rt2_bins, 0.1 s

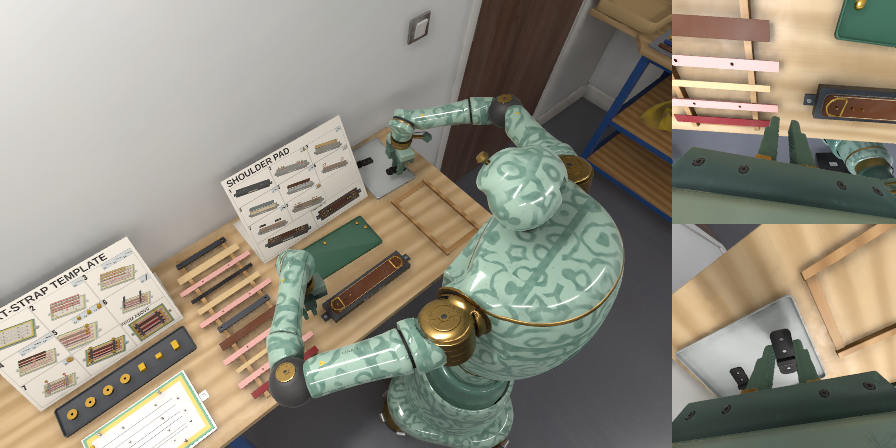R 542 -279 60, 0 0 -100, -89 45 0, 26. L 393 308 99, -17 6 -98, -34 -94 1, 14. Base. Camera -10 605 1277, 38 -40 -84, -75 -67 -3

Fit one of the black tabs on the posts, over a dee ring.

0 121 139 132 128 127 103 255 128 128 128 128 128 128 222 128 128 128
